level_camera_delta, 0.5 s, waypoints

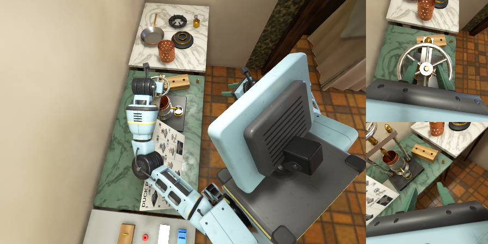R 228 734 475, -53 74 42, 63 1 78, 50. L -137 717 488, 9 82 57, 99 1 -17, 46. Base. Camera 1801, 0 93 37, 100 0 0

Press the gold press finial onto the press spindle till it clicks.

R474567570501495501500 L483445475503489500500
